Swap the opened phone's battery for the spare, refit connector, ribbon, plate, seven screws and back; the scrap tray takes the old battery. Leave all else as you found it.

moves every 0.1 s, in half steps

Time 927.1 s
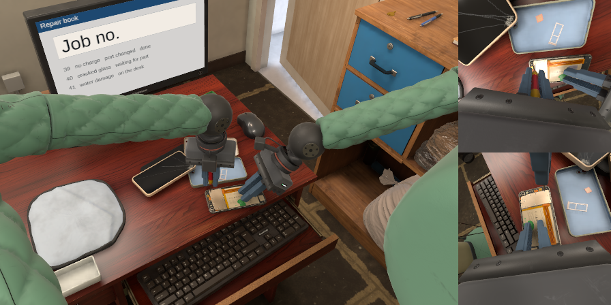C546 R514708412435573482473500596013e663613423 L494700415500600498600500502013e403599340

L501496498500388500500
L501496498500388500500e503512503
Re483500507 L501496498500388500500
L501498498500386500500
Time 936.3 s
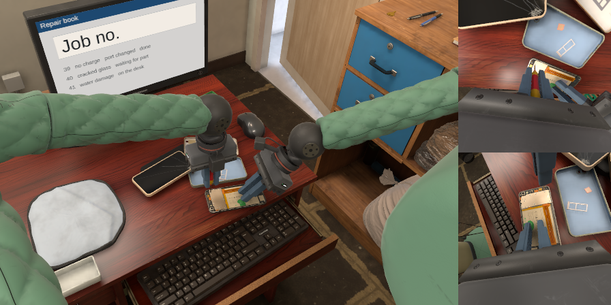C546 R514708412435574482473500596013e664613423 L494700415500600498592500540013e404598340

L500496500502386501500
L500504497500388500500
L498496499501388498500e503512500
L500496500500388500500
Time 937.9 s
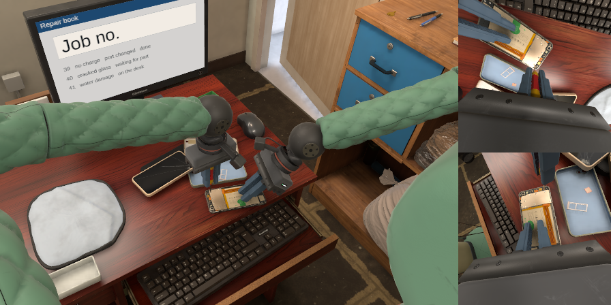C546 R514708412435574482473500596013e663613423 L494700415499600501422500438013e402603339

L500498497500388500500
L500498497500392500500e505514504
L498500496500424500500
L498498499502470501500
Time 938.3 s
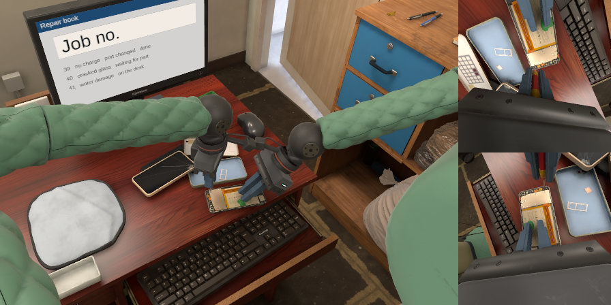C546 R514708412435574482473500596013e663613423 L493700415499600500474500403013e402605339

L498500499502494501500
hold
L500500497
L500500497499500502500
hold
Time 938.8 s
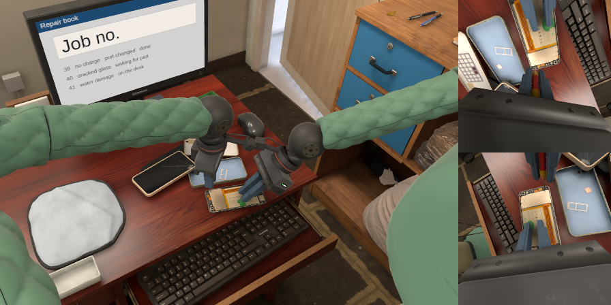C546 R514708412435574482473500596013e663613423 L494700415498600500475500403013e402605339

hold
hold
L498504499500546500500
L498506499500592500500e506502505
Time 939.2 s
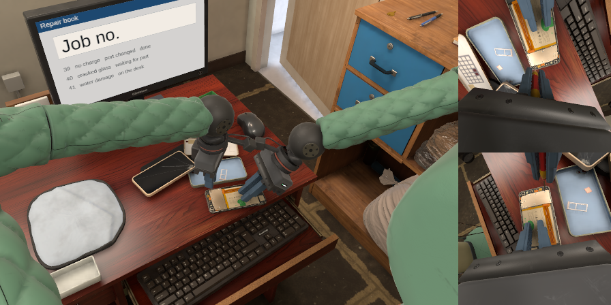C546 R514708412435573482473500596013e663613423 L494700415498600500472500404013e402605339

L498506499500612500500
L498506499500614500500e506496508
Re490510505 L500506497500614500500
L500506497500614500500
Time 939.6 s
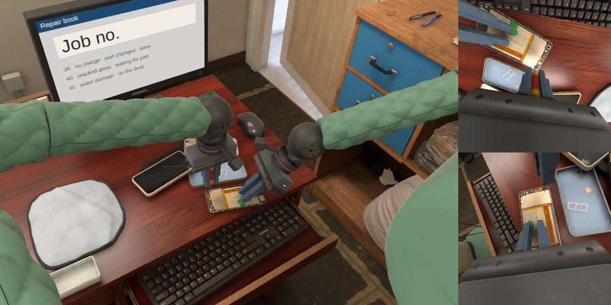C546 R514708412435574482473500596013e663614423 L494700415500600502407500462013e402602339

L500506497499616502500
L500506497499616502500e506504508
Re489506506 L500506497500612500500
L500506497500614500500
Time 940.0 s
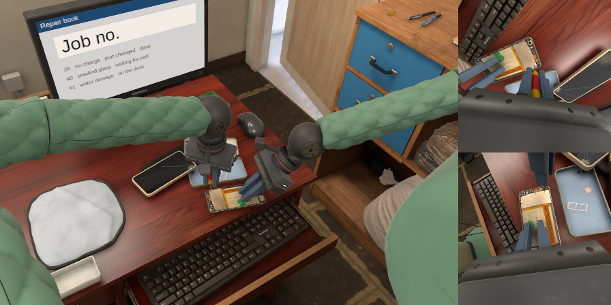C546 R514708412435573482473500596013e663613423 L494700415501600501410500543013e402601339

L500506497502614501500e508504507
L498506496502614501500
L498506496502592501500
L498506496500550500500e509506508
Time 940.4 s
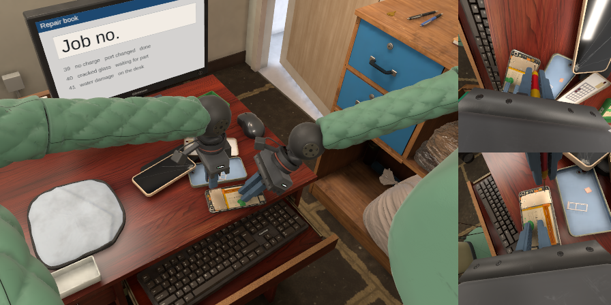C546 R514708412435573482473500596013e663613423 L494700415502600501459500591013e402600339

Re490506505 L500506497499516502500
hold
hold
hold
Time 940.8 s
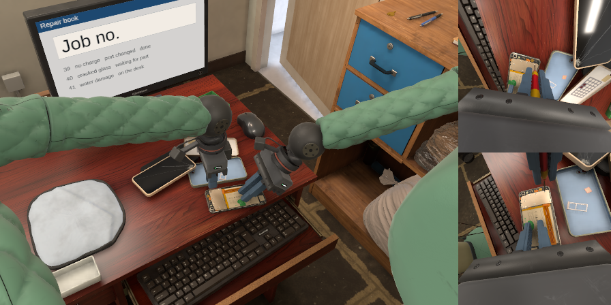C546 R514708412435573482473500596013e663613423 L494700415501600500471500596013e403599340

L498506496500546500500
L498506496500592500500e508506507
L498506496500610500500
Re486504507 L498506496500614500500e511504509
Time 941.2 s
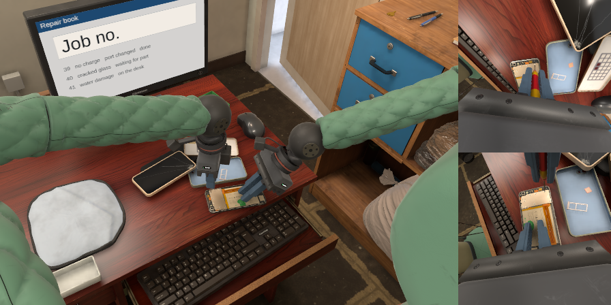C546 R514708412435574482473500596013e663612424 L494700415502600499522500597013e403599340

L498506496500616500500
L498506496500614500500e511508509
L497506497502582501500
L498506496502538501500
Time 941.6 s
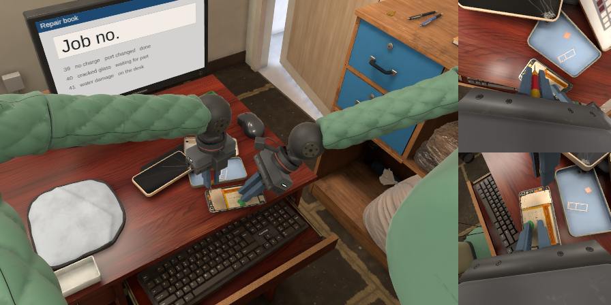C546 R514708412435574482473500596013e663613423 L494700415501600498582500557013e403598340

L497506497500510500500
hold
hold
R501496496 L500500497
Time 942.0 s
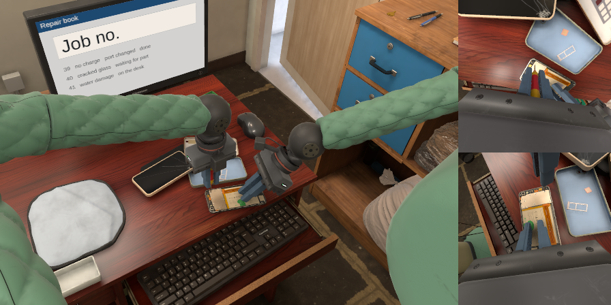C546 R514708412435574482473500596013e663613423 L494700415501600498585500553013e403598340

R504480495500500497509 L498494496503502497500
R508456499 L497480492511508478500
R510438501503500497500 L495466485519514456500e423544421
R495434496502500494500 L494460479524518444500e412564400
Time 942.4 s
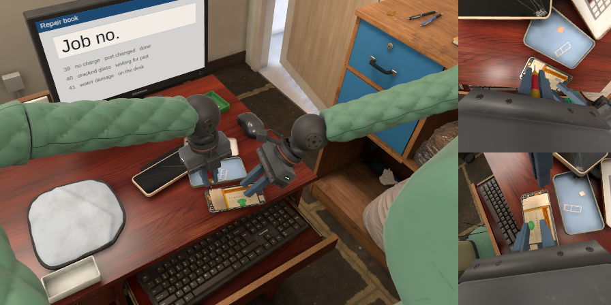C546 R515702412435574482473500596022e666609422 L494698414511599503586489550013e395602331

R478436494502500491500e477476514 L496462480527520439500e420584394
R470444495502502489500 L506476484527520438500
R466440500504502490500 L513478491525518440500
R472456499502502491500 L516492490523516449500
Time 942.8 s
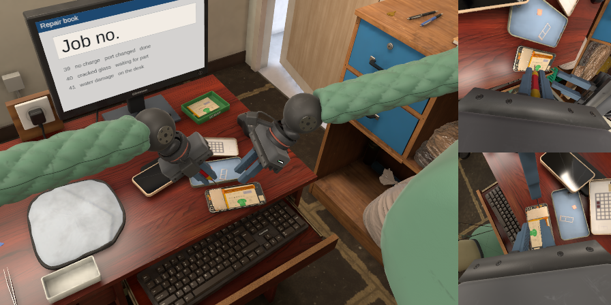C546 R510688412441579484474500597022e662604425 L495691411557581516575441529013e381620310

R476466498502500494500 L514492493519512456500
R483486496 L512494492515510468500e501584459
R487506494 L508494494510506477500e505560476
L505494494506504487500
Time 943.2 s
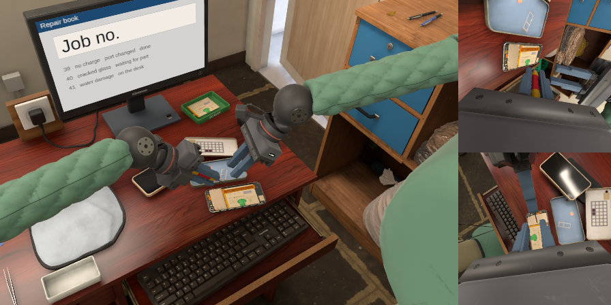C546 R506684412443581485474500597022e657602427 L497690410575564519561423517013e379637300

R498504496 L501500496
hold
R500498497
hold
hold
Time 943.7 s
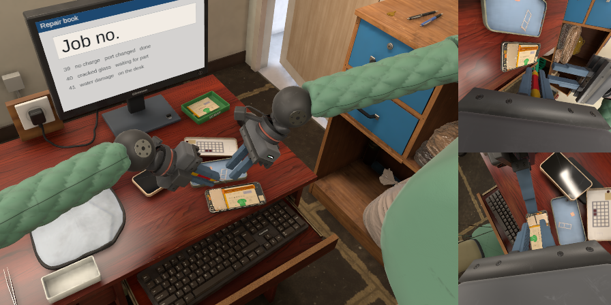C546 R505686412443581485474500597022e657603427 L497690409577561519559420516013e379639299

hold
R491508495e475498510
R484520494
R477528493
R475534492
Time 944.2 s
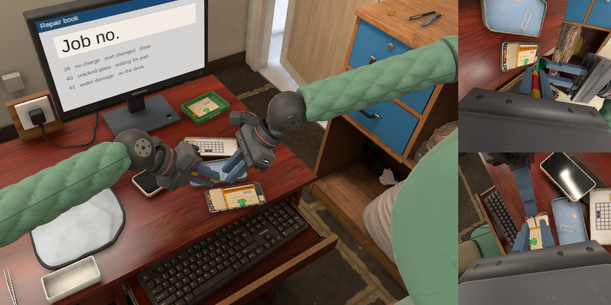C546 R503689411443581485474500597022e652603429 L497690409577561519559420515013e379637299

R478524494
R485516493
R494506495
hold
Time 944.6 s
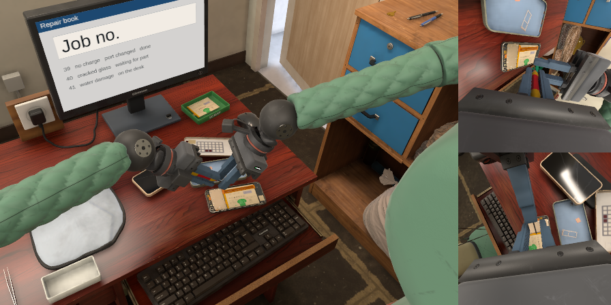C546 R499694411443581485474500597022e649606431 L497690410577561519559420516013e379637299

hold
R500498497498500499478
hold
hold
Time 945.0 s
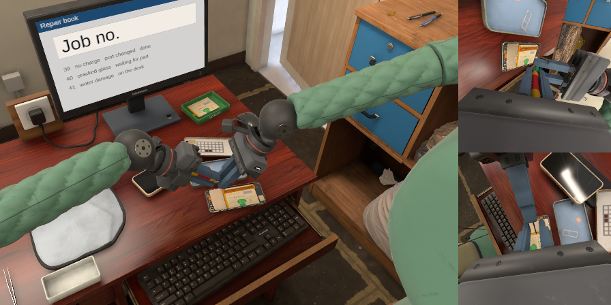C546 R499694411443581484474501597007e648605431 L497690410577561519559420516013e379637299

hold
hold
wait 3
L500496497500500500522
hold
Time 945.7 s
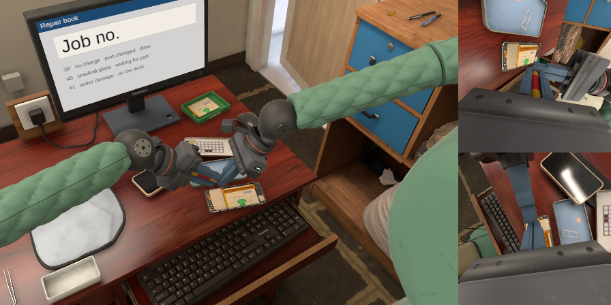C546 R499694411443581484474501597001e648605431 L497690410577561519559420516014e379637299

hold
L500498497
L500498497
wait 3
L491490495
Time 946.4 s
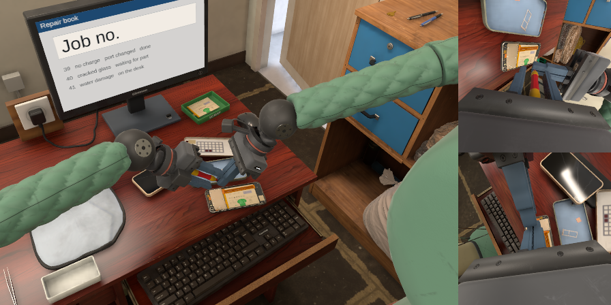C546 R499694411443581484474501597001e648605431 L497690409577561519559420516035e379637299

L471474491
L448456484
L425438477e471478454
L413432472498496493540e467478440
